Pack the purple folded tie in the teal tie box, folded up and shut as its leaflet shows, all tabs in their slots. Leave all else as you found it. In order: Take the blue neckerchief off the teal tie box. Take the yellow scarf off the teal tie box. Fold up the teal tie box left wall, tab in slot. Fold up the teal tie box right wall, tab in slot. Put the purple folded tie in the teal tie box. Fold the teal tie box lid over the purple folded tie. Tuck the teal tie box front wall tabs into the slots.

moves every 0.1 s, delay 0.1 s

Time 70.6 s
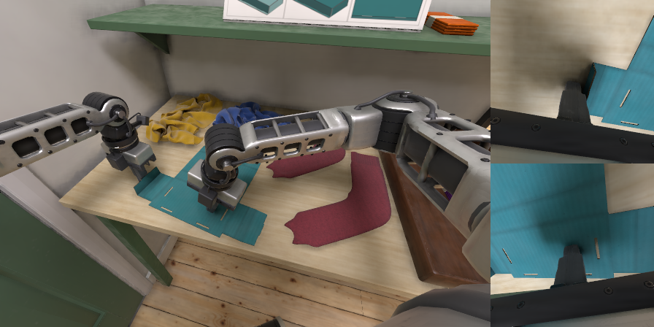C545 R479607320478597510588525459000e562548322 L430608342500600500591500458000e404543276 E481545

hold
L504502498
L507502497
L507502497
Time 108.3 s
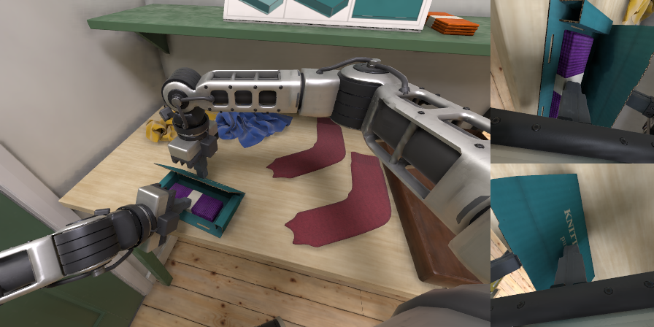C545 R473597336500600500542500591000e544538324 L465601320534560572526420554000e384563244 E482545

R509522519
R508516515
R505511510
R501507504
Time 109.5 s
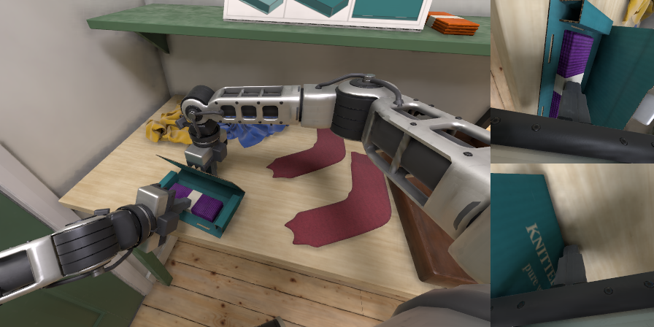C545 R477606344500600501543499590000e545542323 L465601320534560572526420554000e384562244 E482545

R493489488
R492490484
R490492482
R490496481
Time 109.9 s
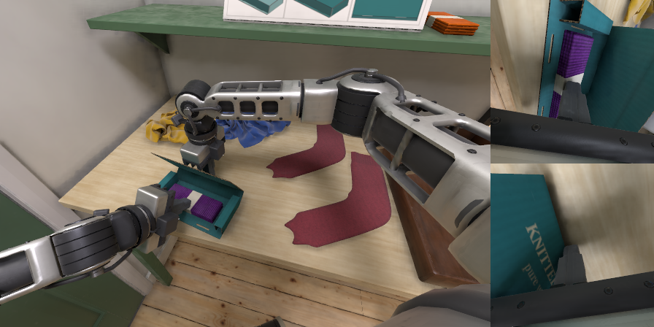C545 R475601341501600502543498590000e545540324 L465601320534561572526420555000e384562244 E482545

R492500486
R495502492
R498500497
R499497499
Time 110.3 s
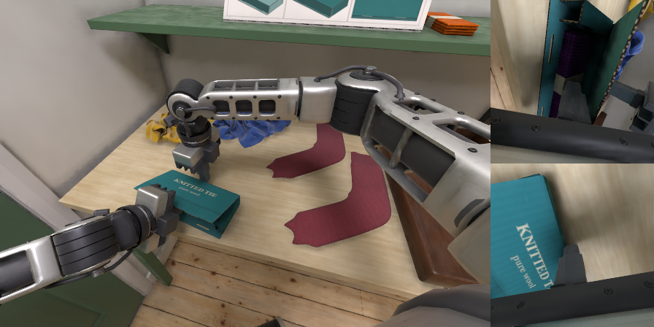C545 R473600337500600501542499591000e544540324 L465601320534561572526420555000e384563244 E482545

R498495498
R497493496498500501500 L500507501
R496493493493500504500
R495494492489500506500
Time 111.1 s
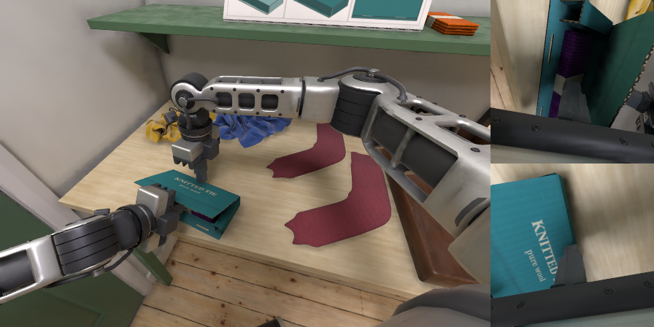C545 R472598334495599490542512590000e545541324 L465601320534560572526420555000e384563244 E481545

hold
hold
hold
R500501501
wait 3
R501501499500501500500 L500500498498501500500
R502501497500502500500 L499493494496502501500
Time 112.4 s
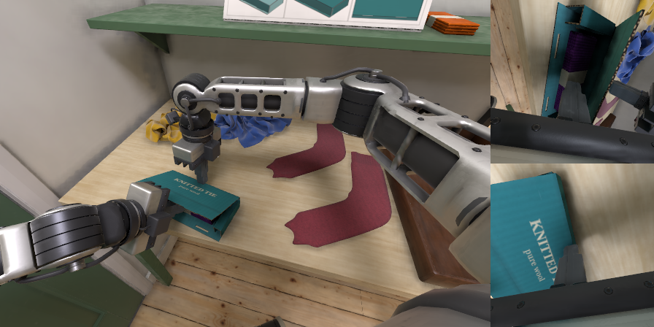C545 R473598333494599489544512589000e546541324 L461597311528577557533436569000e382552247 E482545

R500503500 L489492476482501509500e500477512
R500505500 L496492492490500505500
R500507500 L502498504
R500507500 L505506510
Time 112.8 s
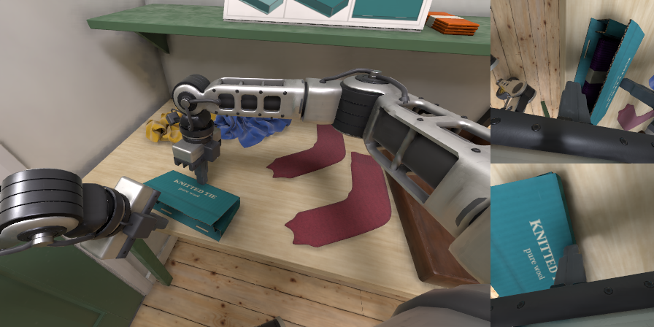C545 R473599333494599489544512589000e546541324 L458594303519591538540457581000e382546252 E482545

R500506500 L504514508
L502518505
L501517503
R500505500 L501513504
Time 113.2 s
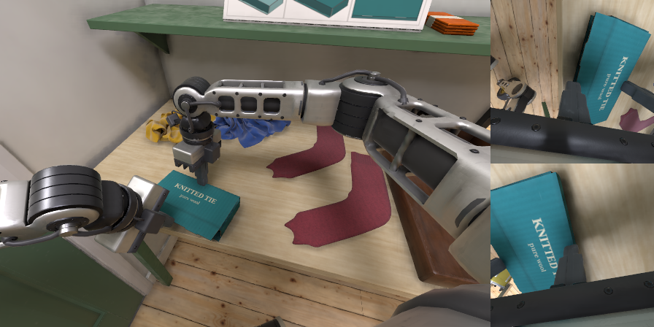C545 R472599333494599490544512589000e546542324 L459599306519591538540458582000e384549254 E481545

L502511505
L503510507
L503507508
L503504507
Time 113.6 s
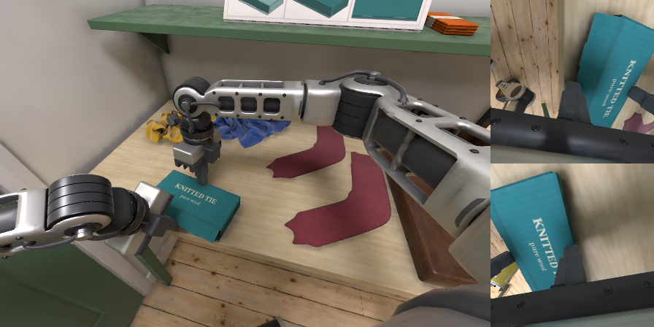C545 R473599333494599490544512589000e546542324 L460604307518591537540458582000e385551255 E482545

R499505498 L503501506
L502498505
L502496505
L503495506
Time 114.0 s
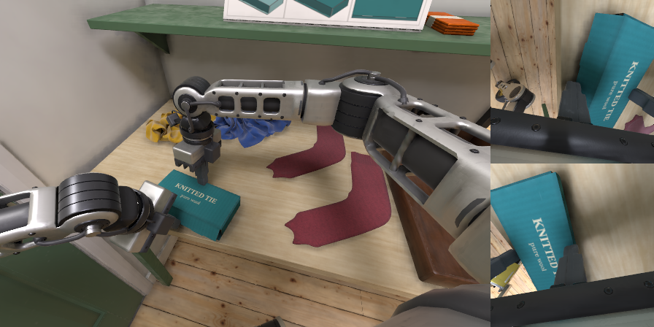C545 R473599334494599490544511589000e546542324 L460605308518591537540459582000e386552255 E482545

L503497507
L504498508
L504499508
R498505496499499500500 L503500508
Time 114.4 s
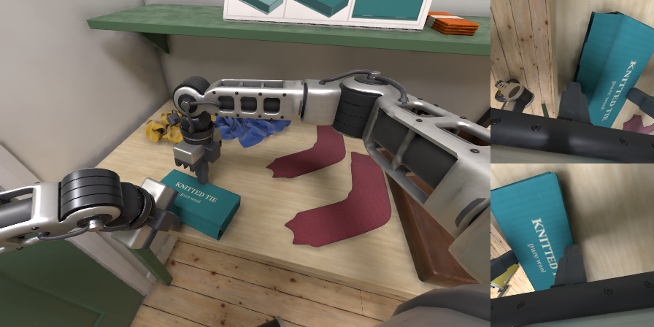C545 R473599334495599491544511589000e546541324 L461604310518591537540459582000e387552257 E482545

R499505496504499498500 L503502506
R499505497508500496500e495494500 L502503505
R499505498508500495500e493493500 L501504502
R500506499506500496500 L500503501
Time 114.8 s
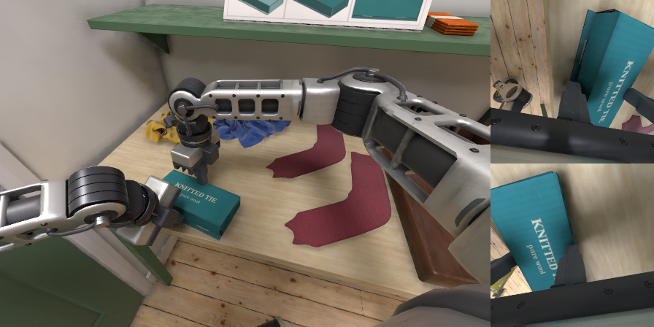C545 R473600333498600497544504590000e545540324 L462605311518591537540459582000e388552257 E482545

R500505499504500498500 L500501500
L499499498
L497497494
L495495491
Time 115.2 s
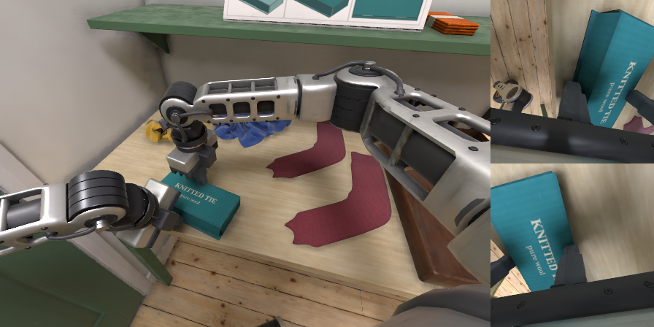C545 R472599333501600504544496590000e543538324 L461606310518591537540458582000e387553256 E482545

L496495493e494494494
hold
L500500500
hold
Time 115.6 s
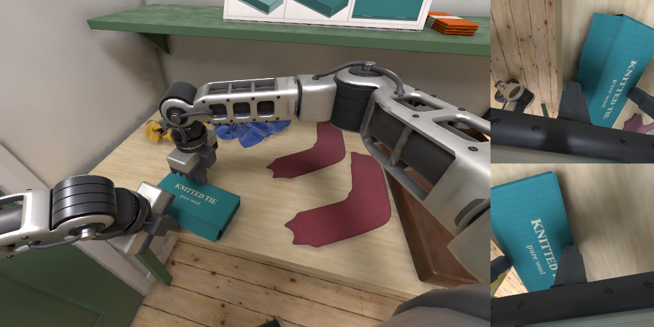C545 R472599333501600504544496590000e543538324 L460604308519591538540458581000e385551254 E481545

R500505499498500500500
R500505499495500502500 L500501501
R500505499492500504500 L501502502
R500505499491499504500 L501503503
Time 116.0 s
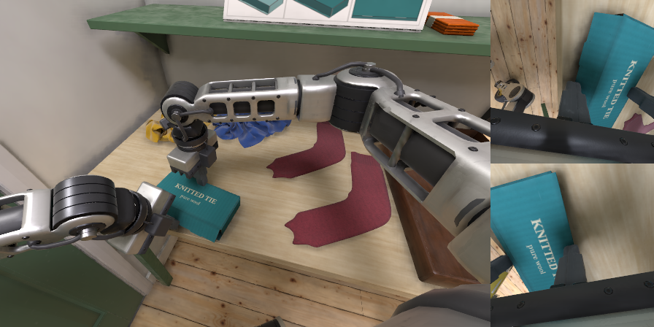C545 R472599333500600501544499590000e544539324 L460604308519591538540458581000e385551254 E482545

R500505498491499504500 L501503504
R500505498494500503500 L501502504
L501501503
L501499503
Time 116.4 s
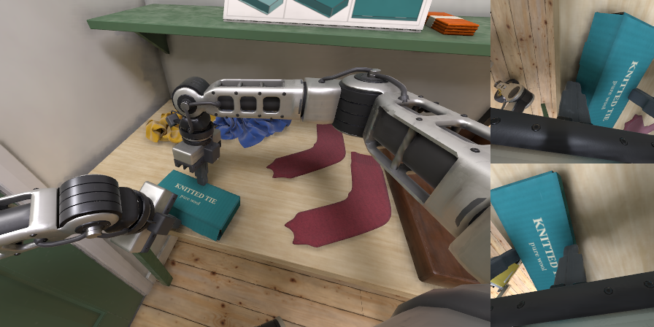C545 R472599333494599490544511589000e546541324 L460605309519591537540458582000e386552255 E482545

L501497503
L501496503
L501496502
hold
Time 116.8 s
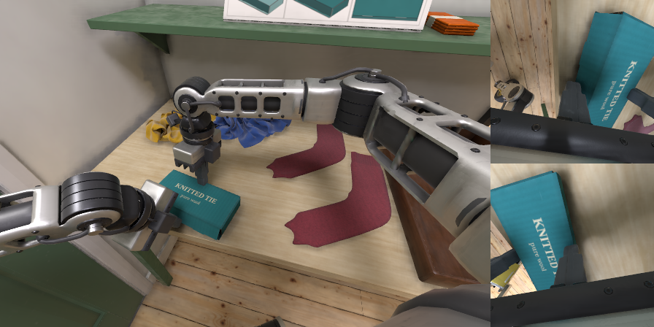C545 R473599333494599490544511589000e546541324 L461605309518591537540458582000e386551256 E481545

hold
hold
L501499503
L502500505
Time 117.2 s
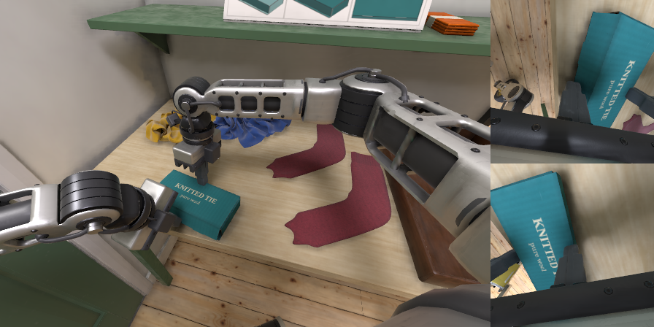C545 R473599333494599490544511589000e546541324 L461604309518591537540458582000e386551256 E482545

L503500506
L503500506
L503500506
L502499506
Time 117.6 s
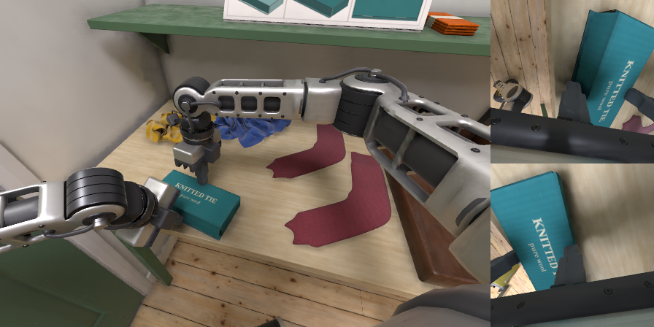C545 R473599333494599490544511589000e546541324 L461605311518591537540459582000e387552257 E481545

L502499505
hold
hold
hold
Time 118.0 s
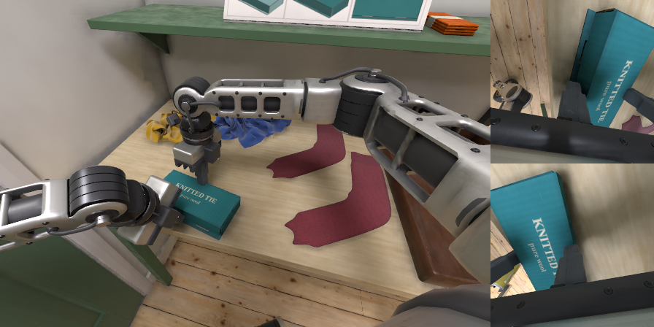C545 R473599333494599490544511589000e546541324 L462605311518591537540459582000e388552258 E482545

R500505499502500498500 L501501503
R500505499506500496500 L501503503
R500505499508500496500 L501504503
R500505499507500496500 L501505502
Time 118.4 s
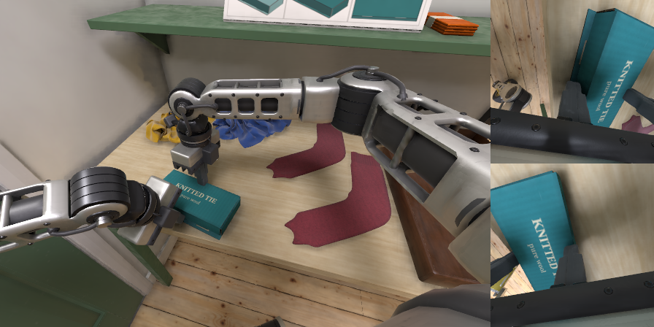C545 R473599333498600498544502590000e545539324 L462606312518591537540458582000e388552258 E481545

R500505499504500498500 L500502501
L499502499
L498500497
L498499496
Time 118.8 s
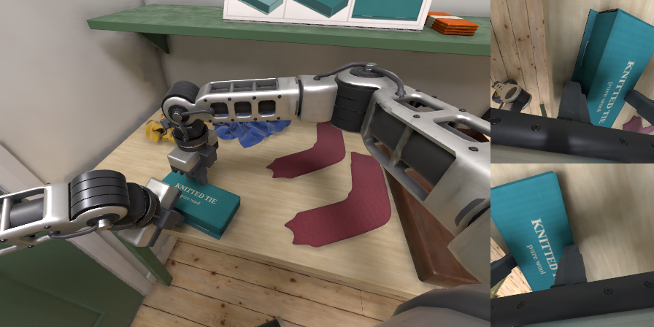C545 R472599333500600502545498589000e544539324 L461606311519591538540458582000e388552257 E481545

L499499497
hold
L499500500
hold
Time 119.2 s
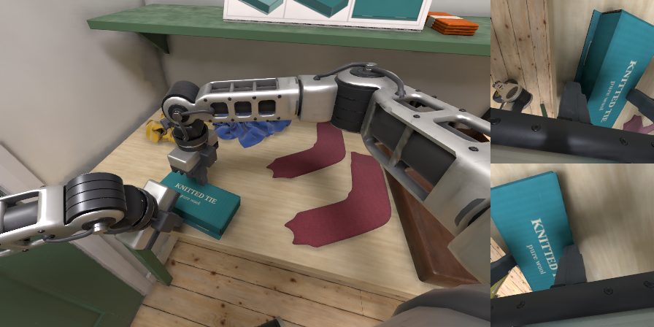C545 R472599333500600502545498589000e544539324 L461606310519591538540458581000e387552256 E482545

hold
hold
R500500499 L493496497498500500500
R499496496 L485491494497500501500
R493494486499499500500 L478488495496500502500
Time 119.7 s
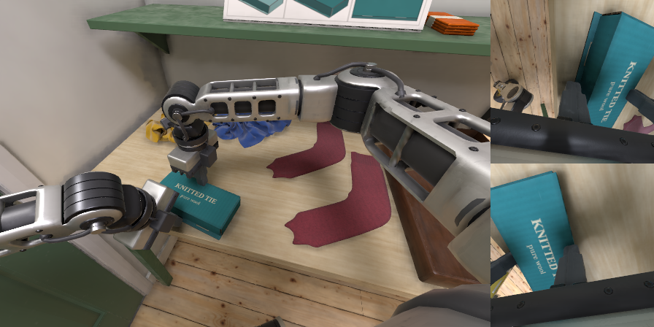C545 R473599333500600502545498590000e544538324 L460605309519591537540459582000e386552255 E481545

R487495475 L475488498495500503500e490484491
R484500468499500500500 L473487507494500503500e493482496
R485504468 L472486513493500503500
R490507478 L471486516493500504500
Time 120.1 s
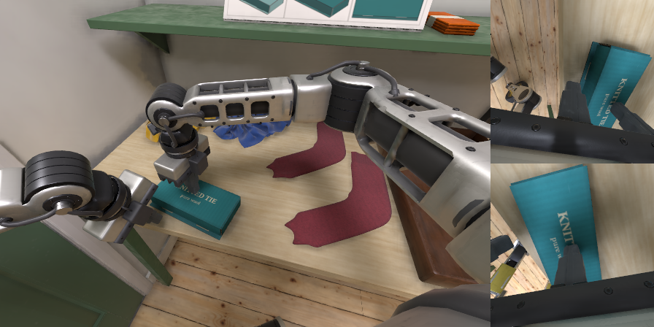C545 R467598323500600501545499589000e539538323 L448599310515595528542468585000e382544251 E481545

R495510483 L469483524494498504500
R499506499 L474488516492500503500
R500502500 L477489514493500502500
R500494500 L480491512494500502500
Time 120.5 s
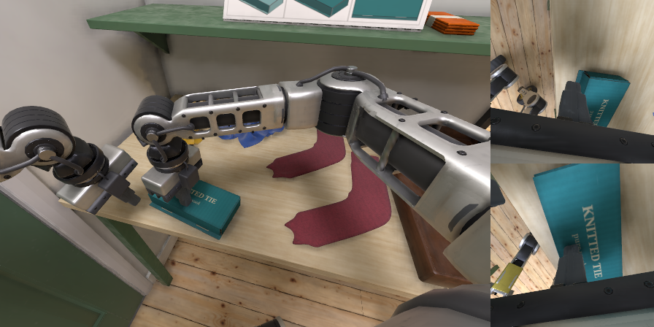C545 R465599318500600500544500590000e537539323 L436593317510598519543478587000e382539253 E481545

R501484500 L483492510496500503500
R509477499 L486493509497500503500
R517477497 L488494507497500502500
R521477496 L493497504
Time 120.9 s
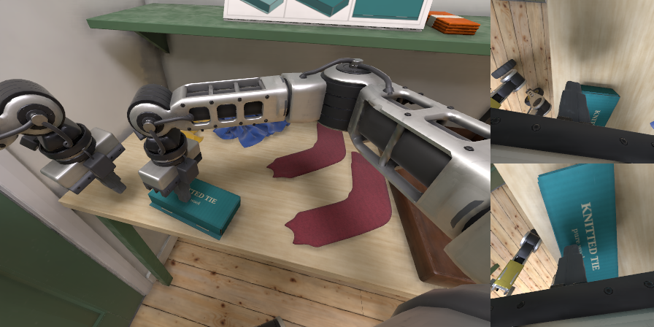C545 R468592318500600501544500590000e541535324 L429589321507599513544485589000e384537256 E482545

R522477495
R519480496
R515485497
R509491498
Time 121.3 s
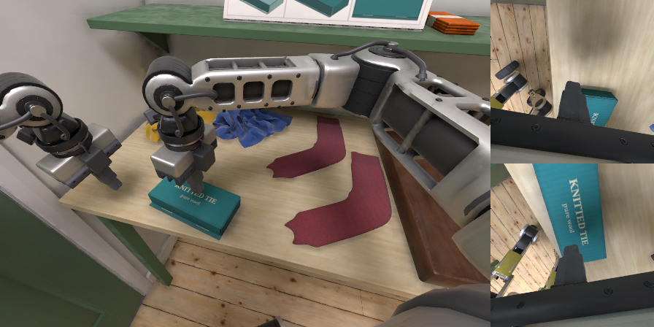C545 R476584316500600501544500590000e547532324 L428589322506599512544486589000e383537256 E482545

hold
hold
hold
B500500496
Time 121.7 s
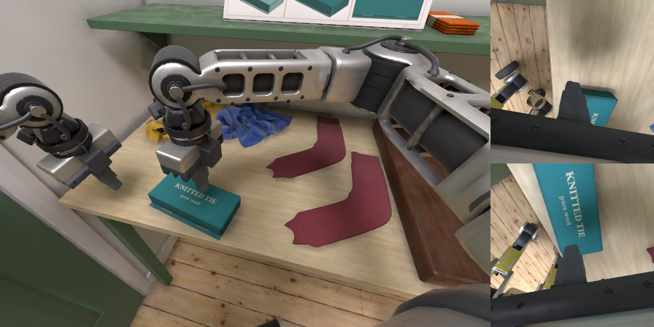C545 R478581315500600500544500590000e549530324 L428589322506599512544486589000e384537256 E482545

B500500484
B500500468
L501500501 B500500452
R501500501 B500500441
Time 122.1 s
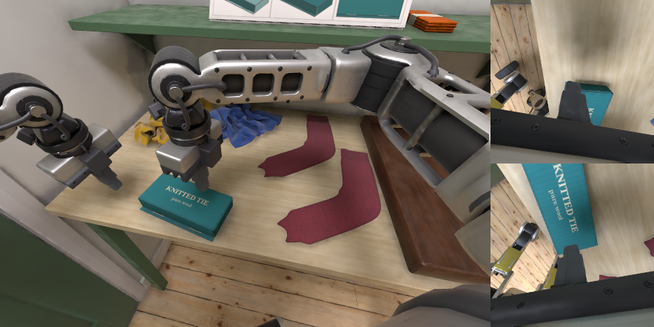C545 R478582315500600500544500590000e547530325 L428589322506599512544486589000e383537254 E482545

L501500501 B500500434
R501500500 B500500432
B500500435
B500500443
